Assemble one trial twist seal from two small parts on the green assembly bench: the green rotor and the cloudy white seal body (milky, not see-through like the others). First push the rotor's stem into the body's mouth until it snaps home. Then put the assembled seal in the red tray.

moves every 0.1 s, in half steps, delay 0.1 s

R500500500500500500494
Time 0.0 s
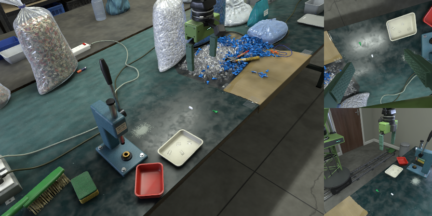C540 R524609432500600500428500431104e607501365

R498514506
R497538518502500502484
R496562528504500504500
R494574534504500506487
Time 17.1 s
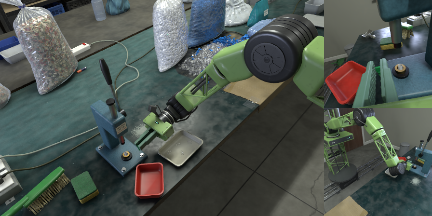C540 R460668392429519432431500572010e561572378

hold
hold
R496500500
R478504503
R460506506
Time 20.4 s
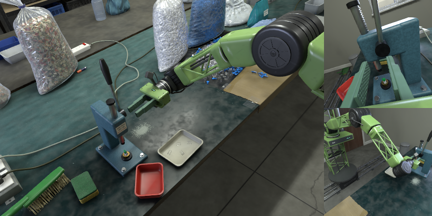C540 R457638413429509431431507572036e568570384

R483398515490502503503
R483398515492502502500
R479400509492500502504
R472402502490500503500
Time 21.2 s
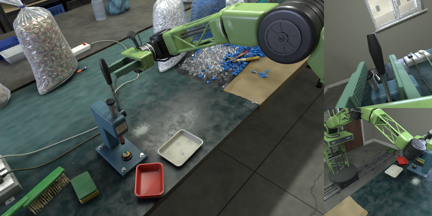C540 R447602413428501431432514572044e567561379

R475494477
hold
hold
R500502500500500500460
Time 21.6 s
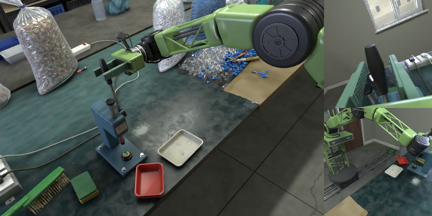C540 R441600409428500431432514572044e564561375

R500500498500500500460
R500500498500500500460
hold
hold
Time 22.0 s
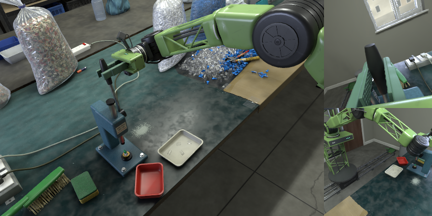C540 R441600408428500431432514572017e564561375

hold
hold
hold
R511500489508500508500
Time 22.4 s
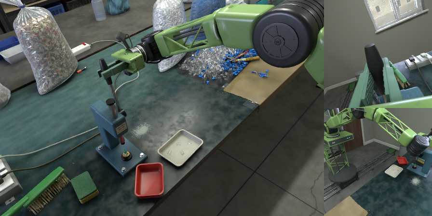C540 R441600408428500431432514572017e564561375

R525498475517500517500
R536500462525498525500
R541504456530498528500
R547512451534498530500
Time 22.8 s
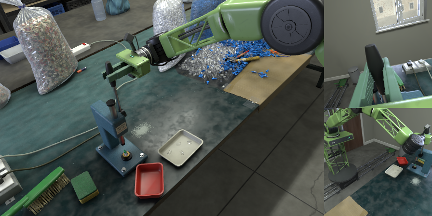C540 R448600401428499431432488572017e567549372

R549518449536498532500
R547526449538500532500
R545534451538500532500
R543540453538498534500
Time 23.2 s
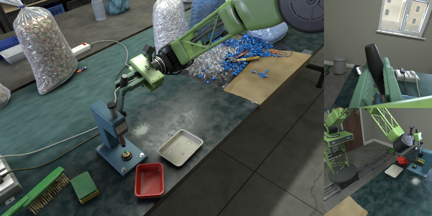C540 R458605390427499432441451564017e571537367

R542546458538498532500
R538552462538498532500
R534556464538498532500
R530562468538498534500
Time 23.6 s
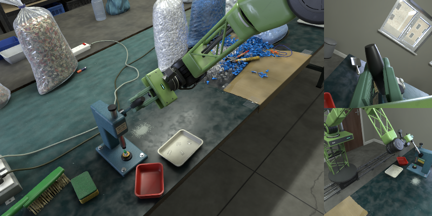C540 R467615381427500432458421545017e572534366

R526564472538498532500
R519562481534498530500
R515558485530498526500
R510550491525498521500
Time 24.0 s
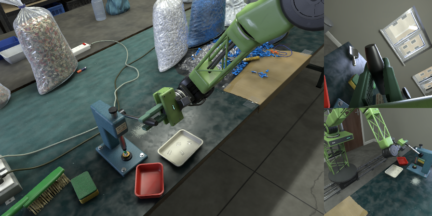C540 R472628376427499431480404522017e570539368

R506542494521498517500
R504534498517500515500
R502528500515500511500
R500524500513500509500
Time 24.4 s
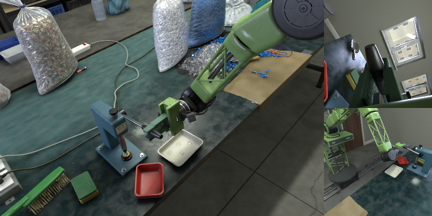C540 R473636374428500431492401509017e568543369

R500524500511500509500
R500522502511500509500
R500520502510500507500
R498512502
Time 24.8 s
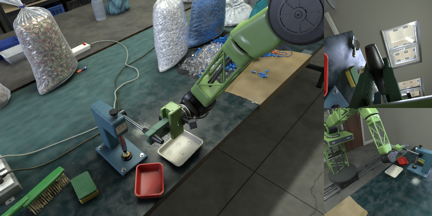C540 R473639374428500431498400502017e567546370

hold
R498510502
hold
R498506502502500502500
R498490504494500492500
R496468506481500483500
R492446508472500474500
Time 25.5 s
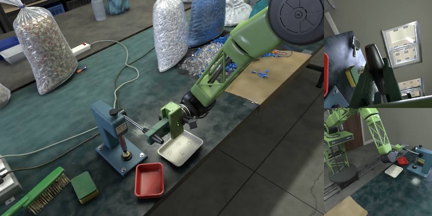C540 R473638374428500431494400506017e568544370

R489436513466500470500
R483432519464500468500
R479434523464500468500
R474436530464500466500
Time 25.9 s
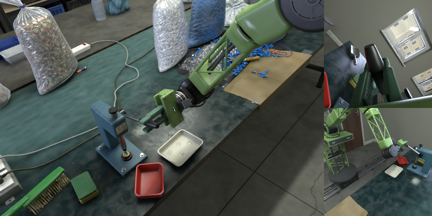C540 R471625376428500431473408528017e570538367

R470440534464502466500
R466446538464502468500
R462450542464502468500
R459456544462502468500
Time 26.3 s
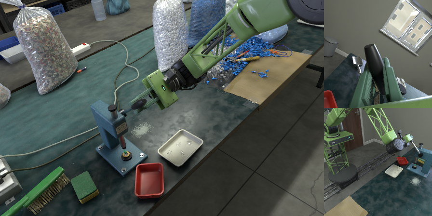C540 R464611384428501430448433553017e572535367

R457462549462502468500
R453468551462502466500
R451474553462502466500
R451482553464502468500
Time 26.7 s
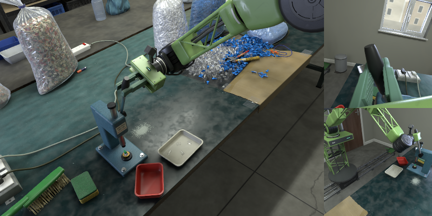C540 R456603392429501430435462566017e570540368

R451488553464502468500
R455496549468502472500
R462500542473504476500
R472502532479504483500
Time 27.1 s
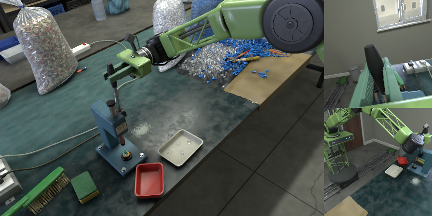C540 R446600403429501430430498571017e566553373

R479504523485502487500
R489504513492502492500
hold
hold
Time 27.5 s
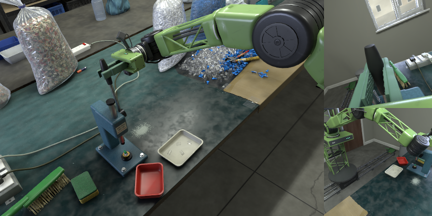C540 R441600408428500430431514571017e564561375

R500502502
R500502502500500500523
hold
hold
hold
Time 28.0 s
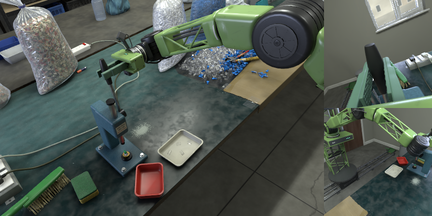C540 R441600408428500430431514571027e564561375

hold
hold
R502500502
R521504519
R542512534500500500496
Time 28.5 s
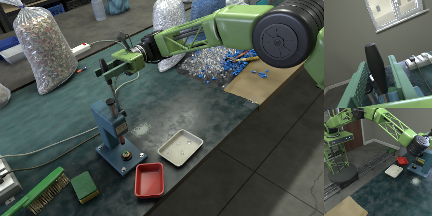C540 R441600408428500431431514571040e564561375

R554536539502500500500
R554562529504500500497
R541588512508500498500
R528602496510500497500
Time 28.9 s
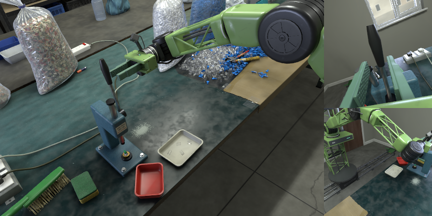C540 R453611416428502431432512572035e569563382

R521608489510498497500
R521610487510498497496
R521608487510498497500
R521606487512498497500
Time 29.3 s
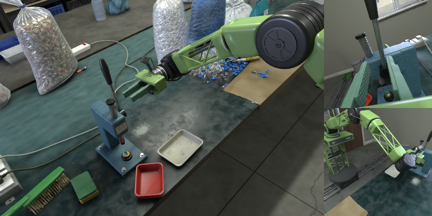C540 R458634414428508431431508572031e569570384

R519610487512500497500
R515608483510500497496
R499602478510500497500
R482596471510498497500
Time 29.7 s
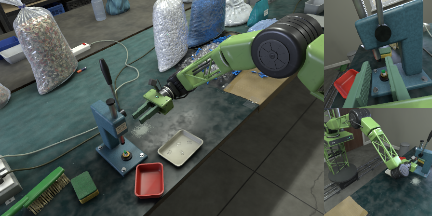C540 R461658410429514432431503573027e566579386

R472574468508498498500
R470556470506500498500
R472534474
R477520477
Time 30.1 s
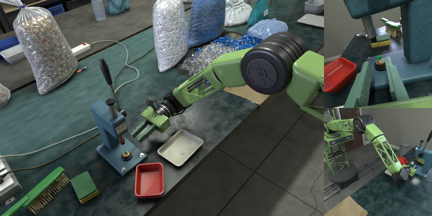C540 R455673404429519432431500572027e561587383

R487510489
hold
hold
hold
